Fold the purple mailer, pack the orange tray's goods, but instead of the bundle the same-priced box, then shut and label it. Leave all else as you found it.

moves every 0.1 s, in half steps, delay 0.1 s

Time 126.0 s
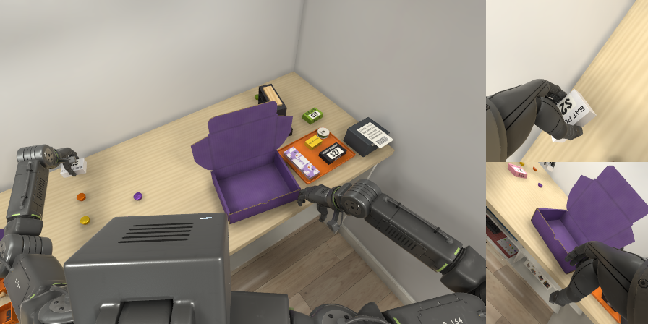C552 R547684350501600500433500575062t513502604i518576606m503576605r489577602l477578591e609636275 L346698403500600500524500403047t513491605i518432605m503432605r490432602l477433592e370659308

L585482448500532500500e464500435
L610478435500542500500e457492425
L630476424499550498500
L642476417499556498500
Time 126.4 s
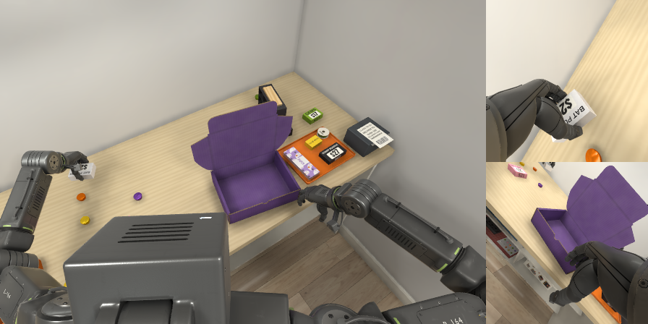C552 R547684350501600500433500575062t513502604i518576606m503576605r489577602l477578591e609636275 L359695396499600501507501400047t513491605i518432606m503432605r490432602l477432592e365660299

L645474415498558497500
L647474414499558498500
L647474414498558497500
L647474414496558498500
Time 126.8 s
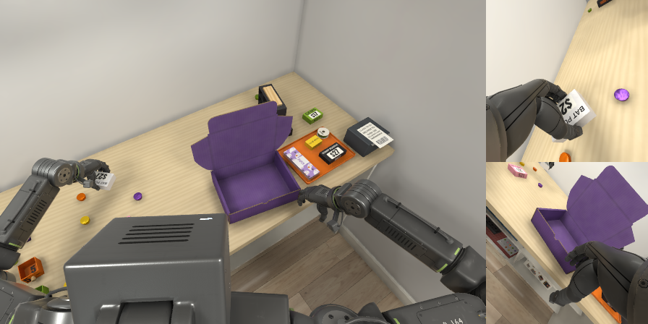C552 R547684350501600500433500575062t513502604i518576606m503576605r489577602l477578591e609636275 L382692383499600501477501403047t513491605i518432606m503432605r490432602l477432592e359656289

L647474414496558498500
L645472415499558498500
L643474416499558498500
L635474421499554498500
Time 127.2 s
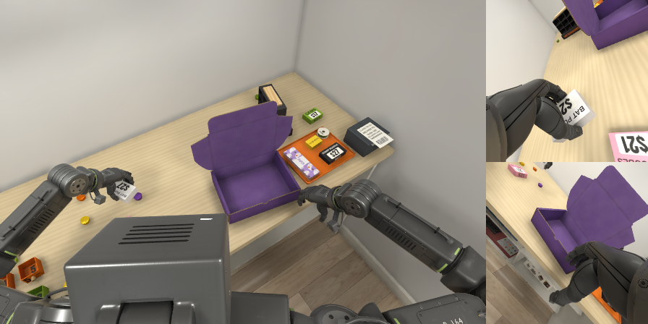C552 R547684350501600500433500575062t513502604i518576606m503576605r489577602l477578591e609636275 L404688370499600501448500414047t513491605i518432606m503432605r490432602l477432592e357652285

L623478429498548497500
L598482442498538497500
L570486458499528498500
L542490473499518498500
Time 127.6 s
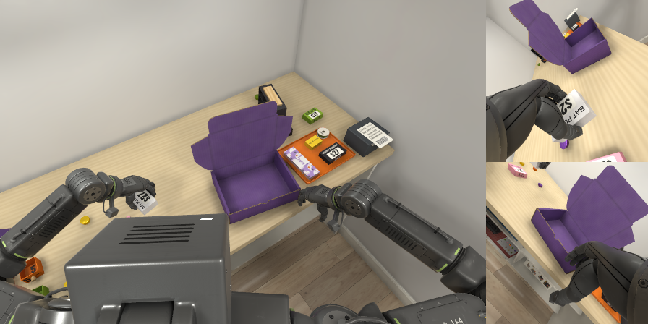C552 R547684350501600500433500575062t513502604i518576606m503576605r489577602l477578591e609636275 L423685360499600500429500430047t513491605i518432606m503432605r490432602l477432592e359655288

Li500511499m501506499r500503500l501501500
hold
hold
hold
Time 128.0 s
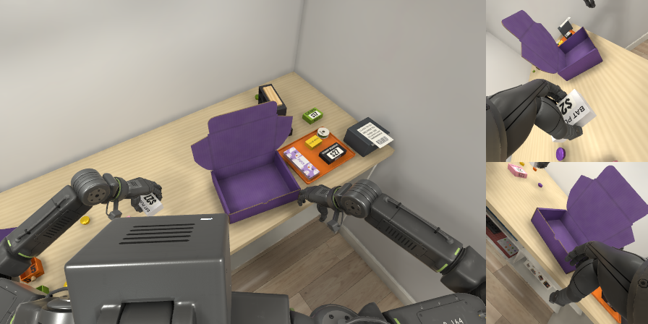C552 R547684350501600500433500575062t513502604i518576606m503576605r489577602l477578591e609636275 L427684358500600500425500434047t513491605i518432606m504432605r489432602l478432592e360657290

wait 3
L499500498
hold
hold
B500498502
B501491506
B503481513
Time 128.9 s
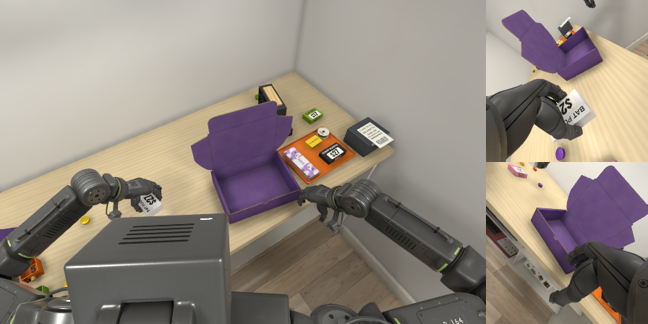C552 R547684350501600500433500574062t513502604i518576606m503576605r489577602l477578591e609636275 L426684357500600500425500434047t513491605i518432606m504432605r489432602l478432592e360657289

B505470520
B506461527
B507452533
B509445538
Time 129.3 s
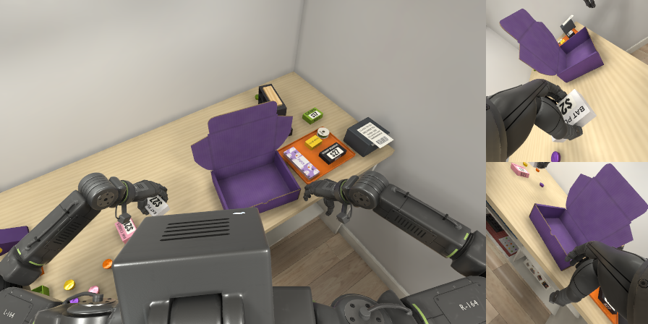C552 R554684356501600500429500570062t513502604i518576606m503576605r489577602l477578591e619636283 L433684355500600500429500429047t513491605i518432606m504432605r489432602l478432592e369657285

B510439543
B511435546
B512432548
Lt500477496l499501500 B513430548
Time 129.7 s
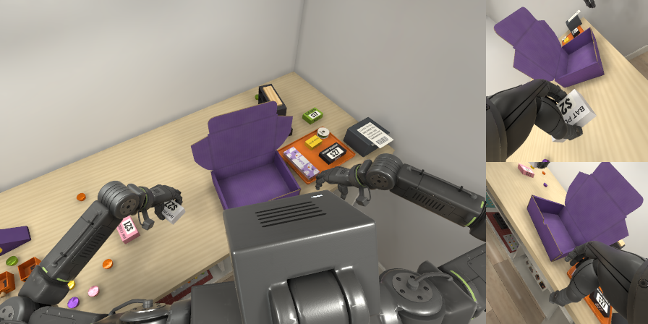C552 R565684367501600500421500561062t513502604i518576606m503576605r489577602l477578591e638636302 L445684352500600500439500421047t513491605i518432606m504432605r489432602l478432592e389657274

B512430548
B511432547
B511437544
B510442541
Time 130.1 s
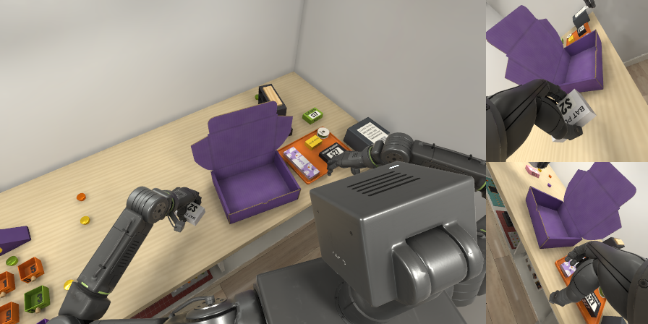C552 R577684382500600500413500549062t513502604i518576606m503576605r489577602l477578591e657636327 L460684350500600500450500413047t513491605i518432606m504432605r489432602l477432592e415657265

B509448536
B507456531
B505465524
B504475518
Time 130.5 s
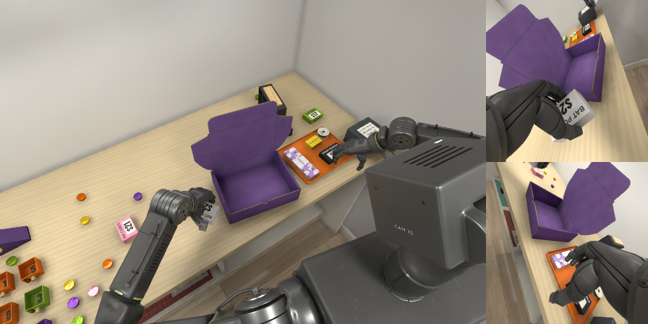C552 R584685393500600500409500541062t513502604i518576606m503576605r489577602l477578591e669636348 L470684351500600500459500409047t513491605i518432606m504432605r489432602l477432592e435657261

B502485510
hold
hold
hold
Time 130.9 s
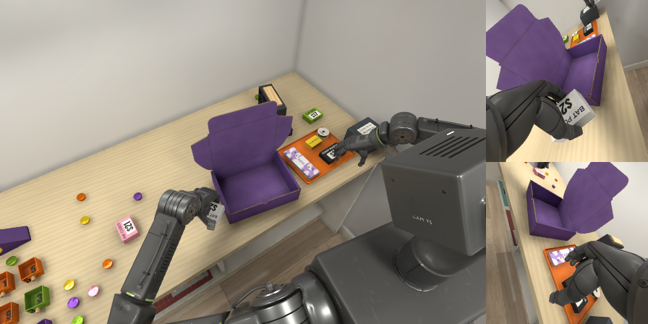C552 R585684396500600500408500538062t513502604i518576606m503576605r489577602l477578591e673636355 L473684351500600500461500408047t513491605i518432606m504432605r489432602l477432592e442657260

hold
hold
L495500503500490500500
L485502507500480500500i499511498l501502500
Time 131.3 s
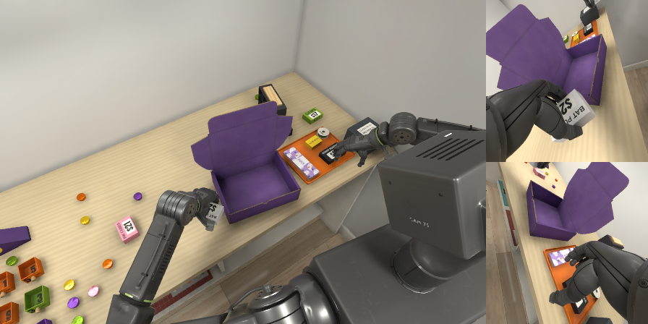C552 R585684396500600500408500538062t513502604i518576606m503576605r489577602l477578591e673636355 L473684350500600500461500408047t513491605i518432606m504432605r489432602l477432592e442657260

L469506515500462500500
L457510522500446500500
L452514528501432502500e502512515
L452514533501424502500e498502523
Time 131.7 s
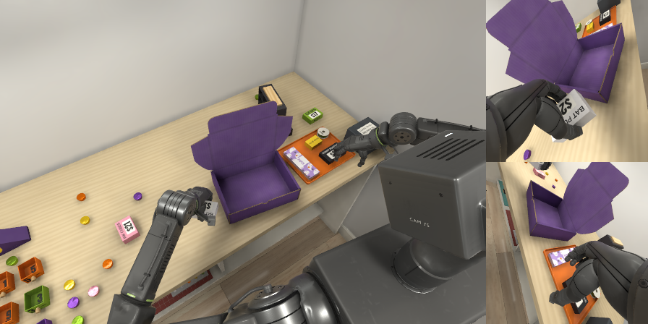C552 R585684396500600500408500538062t513502604i518576606m503576605r489577602l477578591e673636355 L468686353500600499481499402047t513491605i517432605m504432605r489432602l477432591e442658261

L467512538501420502500e494496539
L488510541501422502500e495500555
L533510552503438501500e503510586
L579508564503460501500e505502613
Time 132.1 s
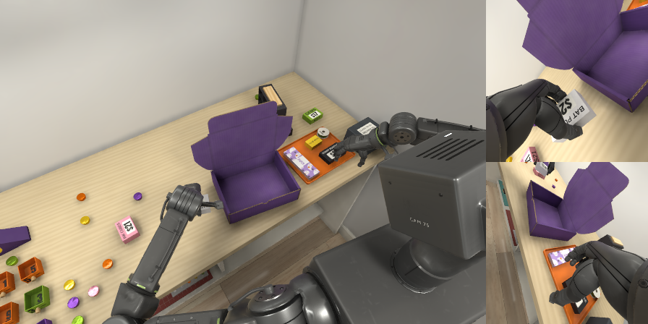C552 R585684396501600500408500538062t513502604i518576606m503576605r489577602l477578591e673636355 L463688359500600499522499403047t513491605i517432605m504432605r489432602l477433591e442658266

L620504568503478501500e502468637
L640502567501490502500e501430651
L642508559501494502500e510410653
L631522549e525416643
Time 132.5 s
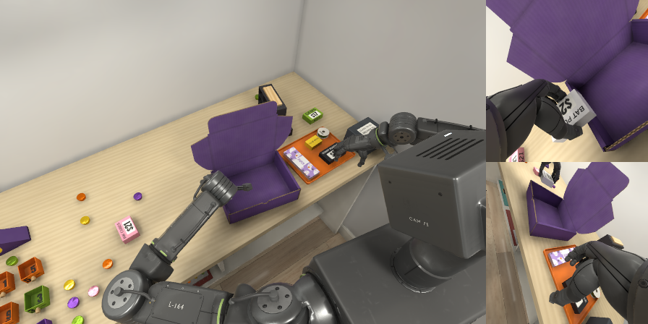C552 R585684396501600500408500538062t513502604i518576606m503576605r489577602l477578591e673636355 L481690370500600500536500407047t513491605i517432605m504432605r489432602l477433591e442656285

L594554532e529438609
L556584517i500511499l499502500e525462572
L522598505500500500500e517484541
L506594498e511504521
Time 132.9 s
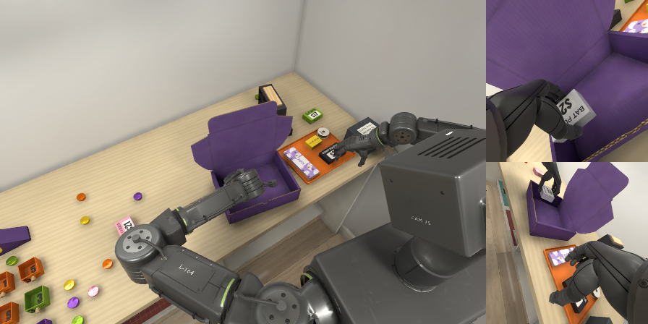C552 R585684396500600500408500538062t513502604i518576606m503576605r489577602l477578591e673636355 L496698376500600500537500407047t513491605i517432605m504432605r489432602l477433591e446645304

L501576497
L500558496t500483498i500508499m500505499r501502500
L501536497t500494500i500503500m500502500r500501500l500501500
Lt500501500i500499500m500499500r500499500l500499500
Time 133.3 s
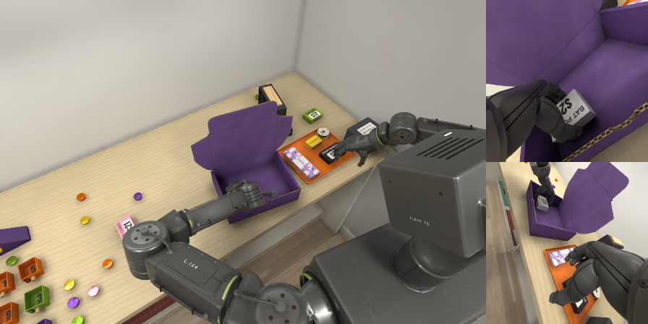C552 R585684396500600500408500538062t513502604i518576606m503576605r489577602l477578591e673636355 L496711376500600500537500407047t513491605i517431605m503432605r490432602l477433591e448646307

Li500499500m500498500r500498500l500498500
Lt500501500i500498500m500498500r500497500l500497500
Lt500502500i500497500m500497500r500497500l500497500
Lt500505500i500495500m500495500r500494500l500494500
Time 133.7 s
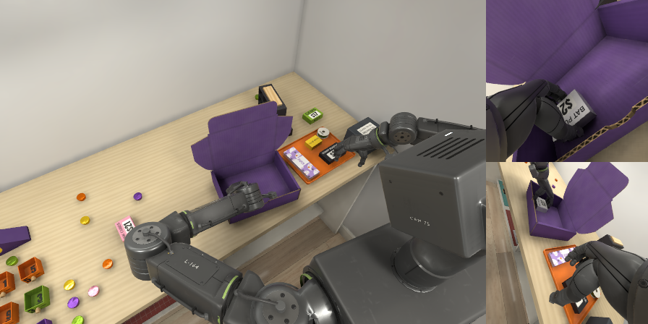C552 R585684396500600500408500538062t513502604i518576606m503576605r489577602l477578591e673636355 L496712376500600500537500407052t513494605i517429605m503430605r490430602l477430591e448647307

Lt499504500l500494500
Lt499502500l501497500
hold
Ll500498500
Ll500499500
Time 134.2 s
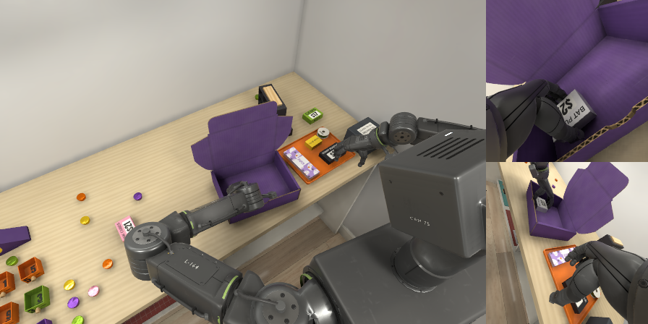C552 R585684396500600500408500538062t513502604i518576606m503576605r489577602l477578591e673636355 L496712376500600500537500407060t513497605i517425605m503425605r490424602l477425591e448647307

L501496497l500499500
L501482497
R499498498500498500500 L501462497
R490502504500490500500 L499430498e493464500
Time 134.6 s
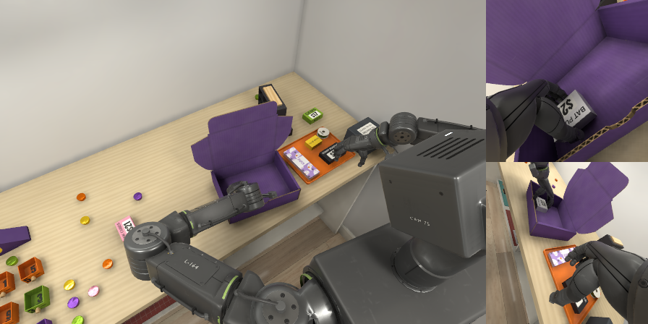C552 R585684396500600500408500538062t513502604i518576606m503576605r489577602l477578591e673636355 L496711376500600500537500407060t512497605i517425605m503425605r490424602l477423591e448647307

R480504513500480500500 L498404497e489432502
R462512529500462500500 L490390488500508500500e481418486
R444516543500446500500 L478392476500518500500e470424457
R429520552500434500500 L458416453500538500500
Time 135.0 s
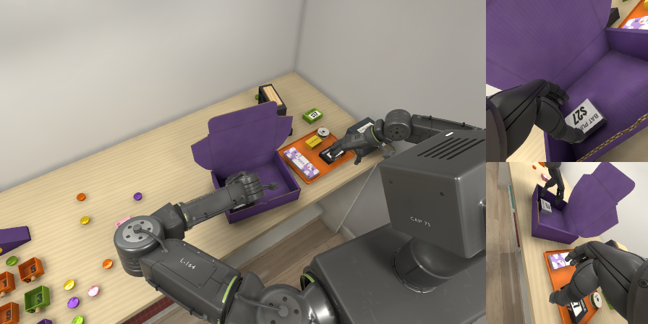C552 R582686399500600500404500527062t513502604i518576606m503576605r489577602l477578591e671638358 L495697375500600500535500406060t512497605i517425605m503425605r490424602l477423591e446639306

R421520558501426502500 L439442434499556498500
R416520558501422502500 L426464417499570498500
R416522558503420501500 L419474410499576498500
R419522559503422501500e356522575 L419478410500576500500
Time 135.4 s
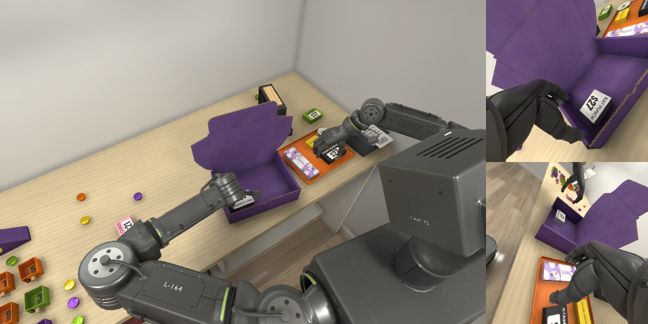C552 R570689408500600499401500487062t513502604i518576606m503576605r489577602l477578591e656645371 L486688366500600499507499400060t512497605i517425605m503425605r490424602l477423591e439632289

R424522556503428501500e357508563 L423480416500572500500
R439516546501440502500e374486552 L437482431502560499500
R455512533501456502500e402478536 L453486449502546499500
R475506521503474501500e439480523 L472490468502528499500
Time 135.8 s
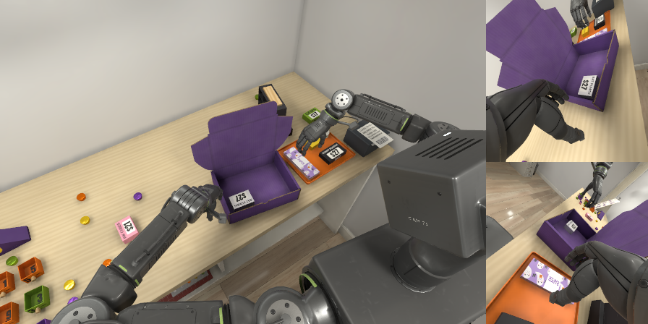C552 R558693417500600499413499451062t513502604i518576606m503576605r489577602l477578591e634647381 L475685353499600500470499405060t512497605i517425605m503425605r490424602l477423591e437630266

Re467490512
hold
R502500499502498499500
hold
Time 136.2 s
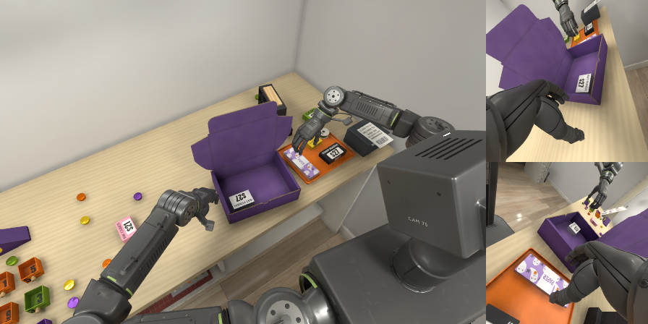C552 R555693419500600500417500444062t513502604i518576606m503576605r489577602l477578591e627645384 L472684350500600500461500408060t512497605i517425605m503425605r490424602l477423591e437630260

hold
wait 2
R502498499
R504498500
hold
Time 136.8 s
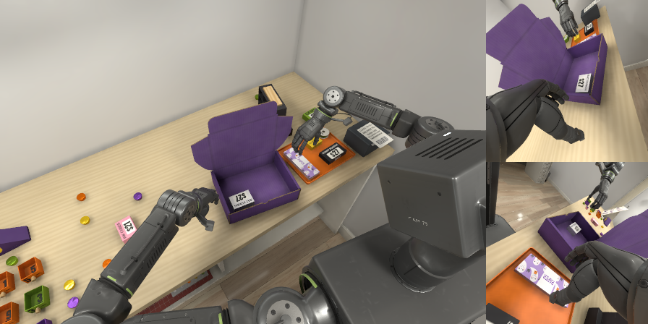C552 R555693419500600500417500444062t513502604i518576606m503576605r489577602l477578591e627645384 L472684350500600500461500408060t512497605i517425605m503425605r490424602l477423591e437630260

hold
R499514498
R495532496e491502501
R488558493500502500500e484514501
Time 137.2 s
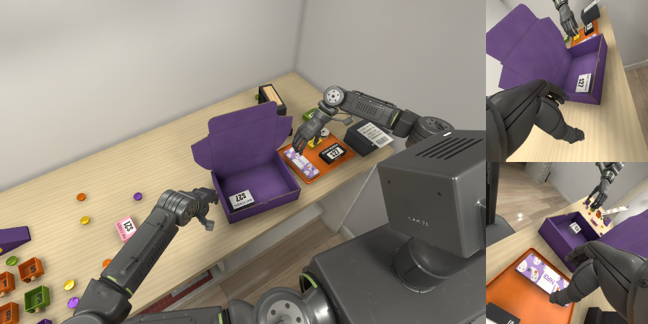C552 R556694419500600500417500444062t513502604i518576606m503576605r489577602l477578591e627645384 L472684350500600500461500408060t512497605i517425605m503425605r490424602l477423591e437630260

R486576490e480524498
R486580490e478534495
R490572492e481532493
R497558495e482530495
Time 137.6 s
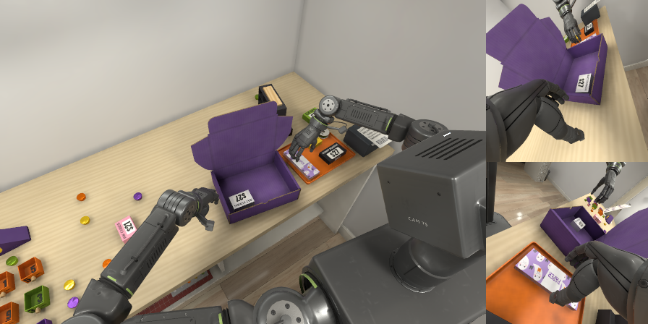C552 R553704418500600500417500444062t513502604i518576606m503576605r489577602l477578591e625648384 L472684350500600500461500408060t512497605i517425605m503425605r490424602l477423591e437630260

R501546497e486522497
R501530497
R501516497
hold
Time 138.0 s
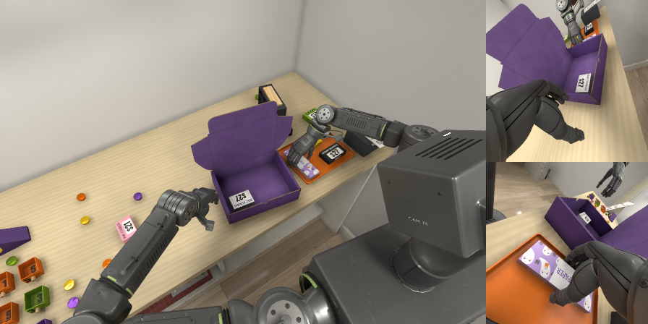C552 R553712418500600500417500444061t513502604i518576606m503575605r489577602l477578591e623652383 L472684350500600500461500408060t512497605i517425605m503425605r490424602l477423591e437630260

Rt500503500i500498500m500498501r500497500l500497501
R501502497500500500500t500509500i500493500m500495501r500491500l500492501
Rt500512500i500489500r500489500l500489501
Rt500505500m500495500r500495500l500495500
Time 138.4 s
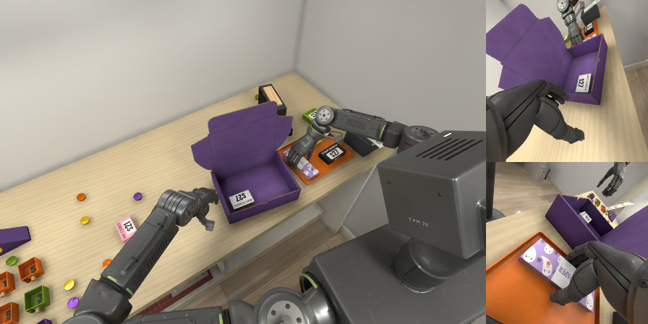C552 R553713417500600500417500444055t513505604i518574606m503572605r489573602l477574592e622652383 L472684350500600500461500408060t512497605i517425605m503425605r490424602l477423591e437630260

Rt500499500i500501500m500495500r501500500l500497500
Rt500503500i500499500m500499500r500499500l500497500
Rt501513499i499495499m500499499l500497500
Rt501522497i499489499m501496499r500498500
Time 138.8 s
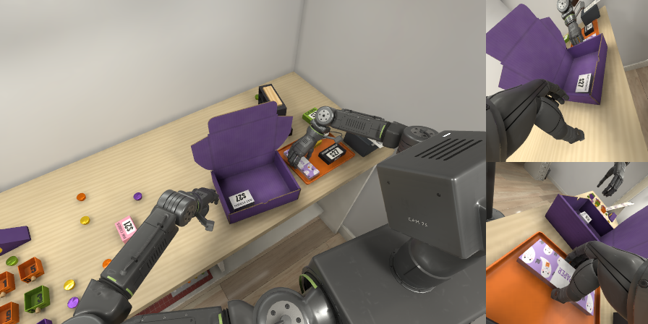C552 R553713417500600500417500444049t513508605i518569606m503569606r489569602l477566592e622652383 L472684350500600500461500408060t512497605i517425605m503425605r490424602l477423591e437630260

Rt501523497i500489499m501495499r500497500
Rt501522496i500487498m500493499l500499500
R502496499l500498500
R502484499
R502468499r501496500
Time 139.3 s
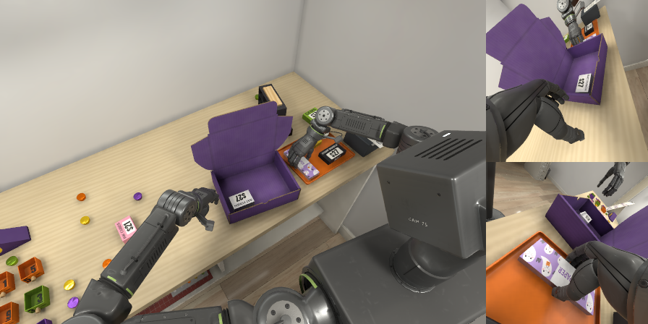C552 R553713417500600500417500444046t513510605i518568605m503569605r489569602l477564592e622652383 L472684350500600500461500408060t512497605i517425605m503425605r490424602l477423591e437630260

R502444499
R502426499
R501424497
R502436496
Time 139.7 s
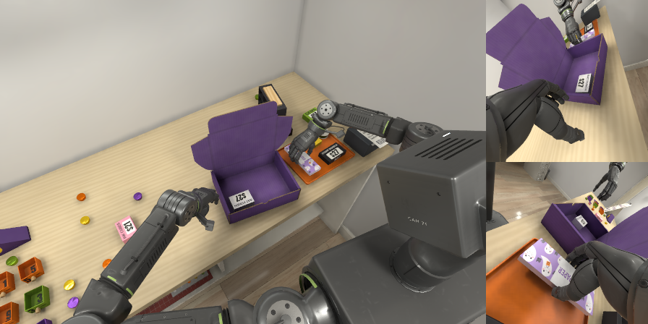C552 R553705418500600500417500444046t513510605i518568605m503569605r490568602l477564592e624649384 L472684350500600500461500408060t512497605i517425605m503425605r490424602l477423591e437630260

R503458498
R502476499
R502490499
hold
